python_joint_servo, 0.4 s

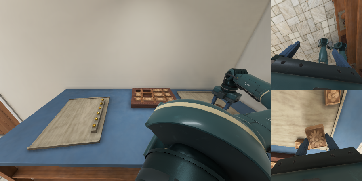R joints 90 141 -89 70 -90 91 56, -102 -729 94, 0 0 -100, -79 61 0, 56. L joints 90 77 -74 137 101 -100 61, 300 280 148, 1 1 -100, 0 -100 -1, 110. Torso joints 299. Base. Head -57 30. Camera 78 -76 472, 47 -73 -50, -84 -54 0
right.servo_j([1.563, 2.462, -1.545, 1.215, -1.570, 1.595, 0.976])
right.gripper.move(0.056)
left.servo_j([1.563, 1.344, -1.298, 2.393, 1.755, -1.753, 1.066])
left.gripper.move(0.110)
torso.move(0.299)
base.move(0.000, 0.000, 0.000)
head.move(-0.999, 0.522)

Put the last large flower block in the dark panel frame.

right.servo_j([1.559, 2.336, -1.532, 1.377, -1.567, 1.609, 1.347])
right.gripper.move(0.047)
left.servo_j([1.558, 1.346, -1.302, 2.395, 1.748, -1.747, 1.064])
torso.move(0.301)
head.move(-0.996, 0.520)
